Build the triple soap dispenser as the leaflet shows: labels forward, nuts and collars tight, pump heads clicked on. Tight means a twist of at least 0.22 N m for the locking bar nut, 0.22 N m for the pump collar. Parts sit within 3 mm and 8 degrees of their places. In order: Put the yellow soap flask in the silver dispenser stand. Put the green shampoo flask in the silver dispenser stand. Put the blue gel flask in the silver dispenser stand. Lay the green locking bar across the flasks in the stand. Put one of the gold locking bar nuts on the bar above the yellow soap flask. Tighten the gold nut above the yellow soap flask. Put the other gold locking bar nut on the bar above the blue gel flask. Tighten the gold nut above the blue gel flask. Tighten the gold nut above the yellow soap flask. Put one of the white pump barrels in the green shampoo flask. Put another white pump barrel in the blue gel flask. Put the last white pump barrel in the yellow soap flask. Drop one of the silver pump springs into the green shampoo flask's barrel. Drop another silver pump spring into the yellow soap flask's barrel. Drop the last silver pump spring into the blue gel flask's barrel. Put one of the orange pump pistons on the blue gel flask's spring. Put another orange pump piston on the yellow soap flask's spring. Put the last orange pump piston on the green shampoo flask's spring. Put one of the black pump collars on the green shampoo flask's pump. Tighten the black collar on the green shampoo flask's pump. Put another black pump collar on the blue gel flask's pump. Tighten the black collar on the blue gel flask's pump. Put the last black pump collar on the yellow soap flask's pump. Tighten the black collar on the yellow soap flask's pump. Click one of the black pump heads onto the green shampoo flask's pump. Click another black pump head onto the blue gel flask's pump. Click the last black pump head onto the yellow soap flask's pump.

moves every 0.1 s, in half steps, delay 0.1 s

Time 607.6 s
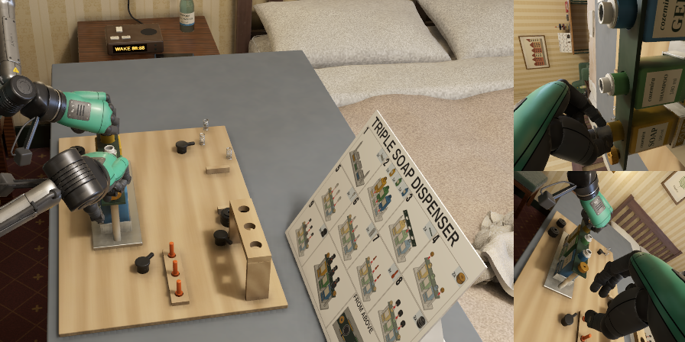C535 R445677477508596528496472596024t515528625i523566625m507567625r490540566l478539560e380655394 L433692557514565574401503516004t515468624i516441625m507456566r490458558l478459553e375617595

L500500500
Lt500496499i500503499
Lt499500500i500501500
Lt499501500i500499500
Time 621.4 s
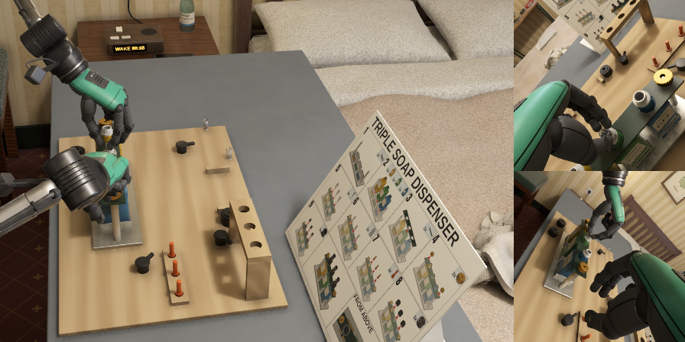C535 R445677477508596528496472596024t515528625i523566625m507567625r490540566l478539560e380655394 L437687540501600498401501514009t515468624i524446625m506441626r490459563l479460557e366626616

Lt500503500i500491501m500495500r500500502l500500501
hold
Li500496500r500500502l500500501
Ll500501501
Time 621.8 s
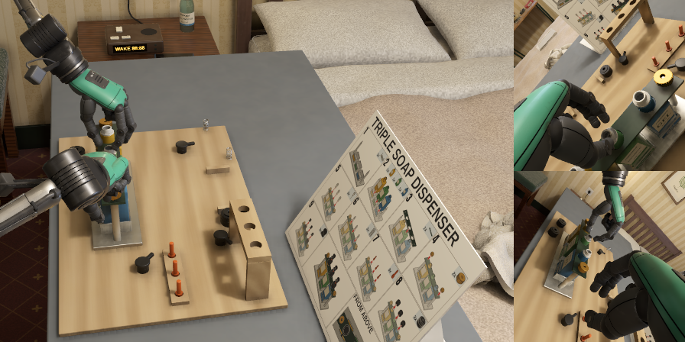C535 R445677477508596528496472596024t515528625i523566625m507567625r490540566l478539560e380655394 L437687540501600498401501514020t515471624i524437626m506436626r490459565l479460558e366626616

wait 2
L501492503t500502500i500497500m500497499l500500501
L504486509498500499500
L513486523498502499500i500498500m500498500
L522494541
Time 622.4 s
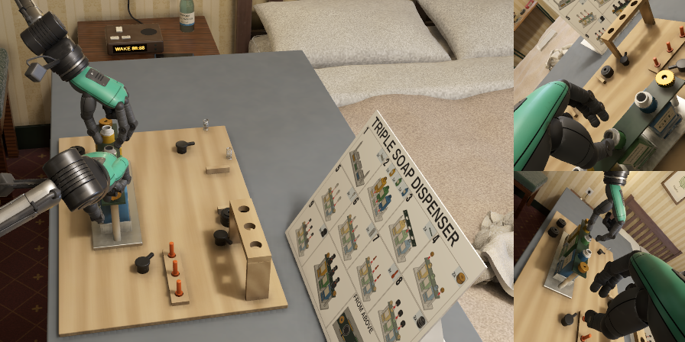C535 R445677477508596528496472596024t515528625i523566625m507567625r490540566l478539560e380655394 L438686540501600498401501514024t515473624i524433625m506434625r490459566l478461560e365626616

L536508561500504500500e485518524
L544520577500506500500e483526529
L549528588500506500500e487536529
L551534594500506500500e491540527
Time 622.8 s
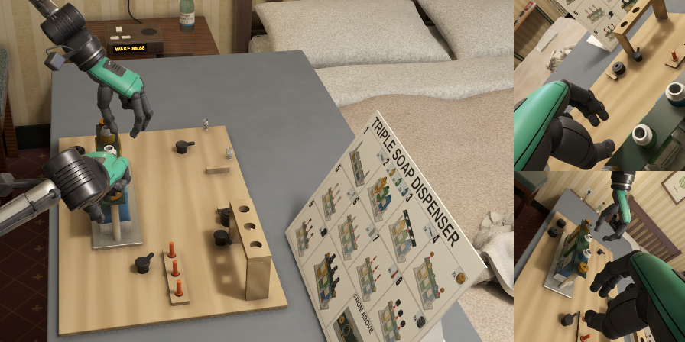C535 R445677477508596528496472596024t515528625i523566625m507567625r490540566l478539560e380655394 L445687552501600498401502517025t515473624i524433625m506433625r490459566l478461560e362630621

L553534593501506498500e493536521
L552536592501506498500e498536517
L552536592500506500500e503532511
L552536592500506500500
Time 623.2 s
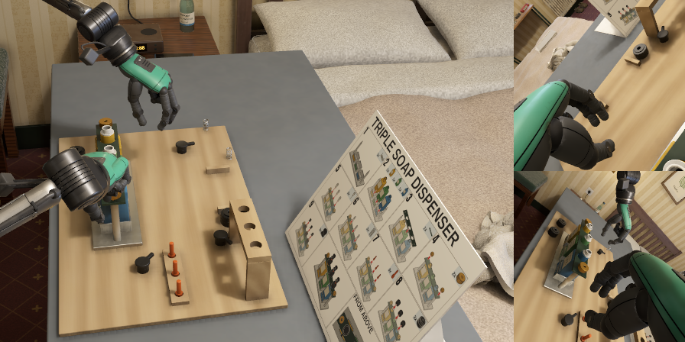C535 R445677477508596528496472596024t515528625i523566625m507567625r490540566l478539560e380655394 L456694571501600498402501521025t515473624i524433625m506433626r490459566l478461560e361638626

L551536594503506499500
L553534595501506498500
L552536592501506498500
L550536591501506498500
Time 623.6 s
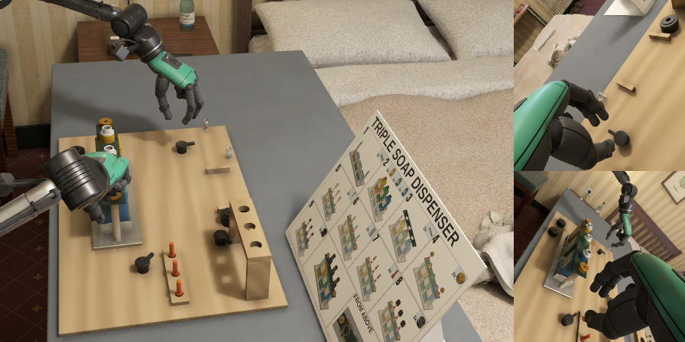C535 R445677477508596528496472596024t515528625i523566625m507567625r490540566l478539560e380655394 L467702591500600498403501526025t515473624i524433625m506433626r490459566l478461560e364645627

L546532582
L540526570503504499500
L529518549503504499500
L518510530
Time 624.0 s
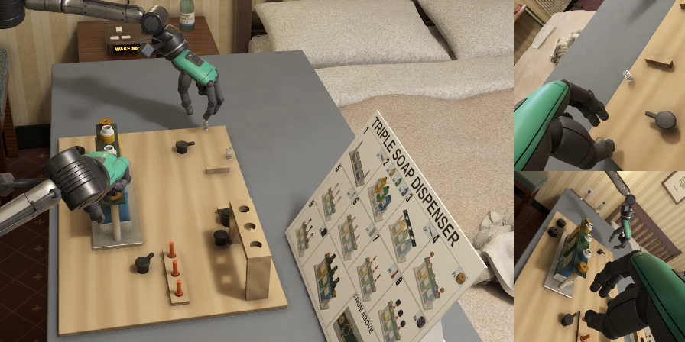C535 R445677477508596528496472596024t515528625i523566625m507567625r490540566l478539560e380655394 L477709609500600498404501529025t515473624i524433625m506433626r490459566l478461560e371654623

L508504515
hold
hold
hold
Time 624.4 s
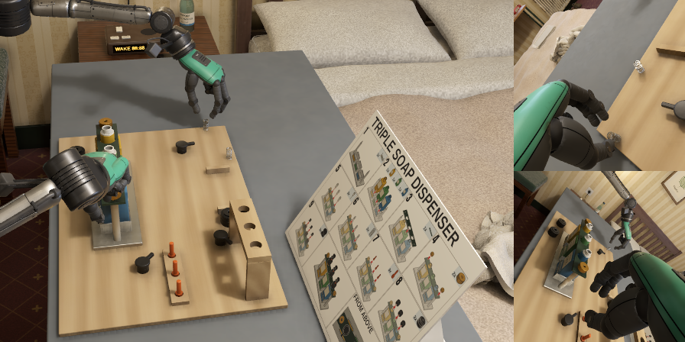C535 R445677477508596528496472596024t515528625i523566625m507567625r490540566l478539560e380655394 L480711613500600499405501530025t515473624i524433625m506433625r490459566l478461560e373656621

hold
L500498500
L500496500
hold
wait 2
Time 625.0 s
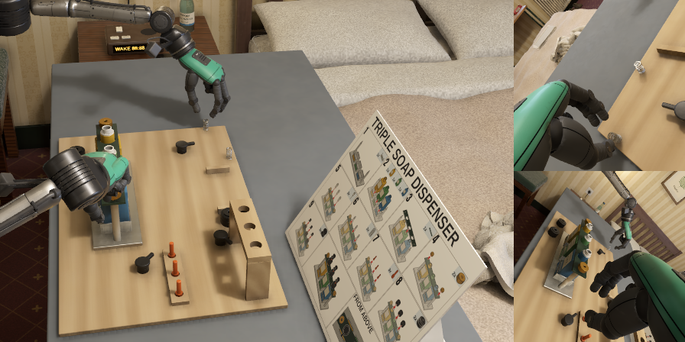C535 R445677477508596528496472596024t515528625i523566625m507567625r490540566l478539560e380655394 L480710613501600499405501530025t515473624i524433625m506433626r490459566l478461560e373656621

L500508500t500497500i500501500m500502500e501496498
L498518499500502500500r500500499l501500499
L497526501r500501500l501500500
L497532501t500501500i500501500r500500501
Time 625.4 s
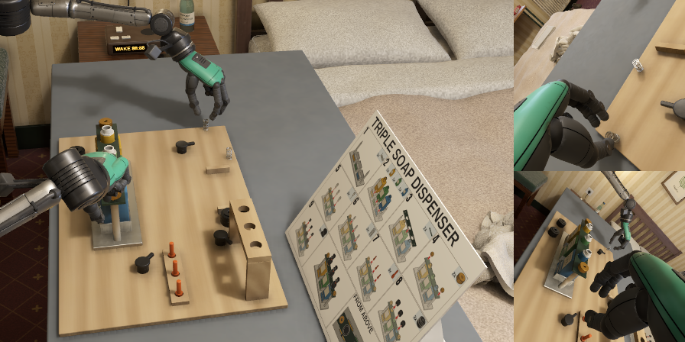C535 R445677477508596528496472596024t515528625i523566625m507567625r490540566l478539560e380655394 L480712613501600499405501531021t515471624i524434625m506435625r490459565l479461559e373656621

L497526501
L498516499
L500506500
hold
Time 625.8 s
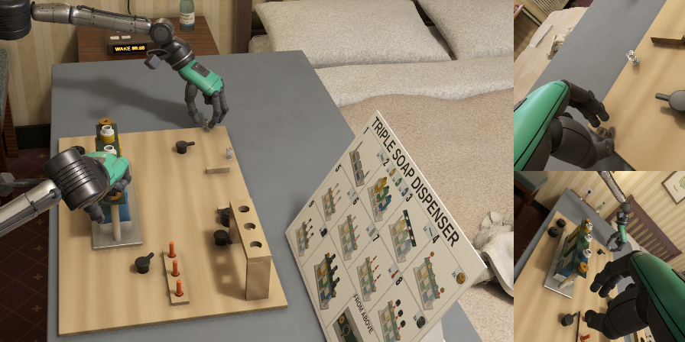C535 R445677477508596528496472596024t515528625i523566625m507567625r490540566l478539560e380655394 L480717613501600499405501531022t515472624i524435625m506435625r490459566l479461560e373658621

hold
Lt500497500i500503500m500503500
Lt500495500i500505500m500505500
Li500505500m500506500
Lt500495500i500505500m500506500
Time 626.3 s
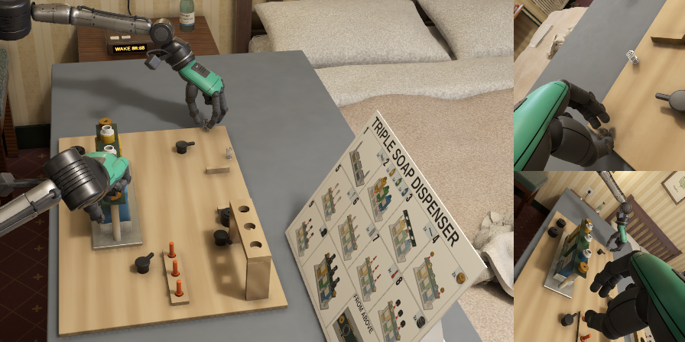C535 R445677477508596528496472596024t515528625i523566625m507567625r490540566l478539560e380655394 L480718613501600499405501531015t515469624i524438625m506439626r490459566l479461560e373658621

Lt500496500i500505500m500506500
Lt500496500i500505500m500506500
Lt499500500i500506500m500501499
Li500506500m500500499
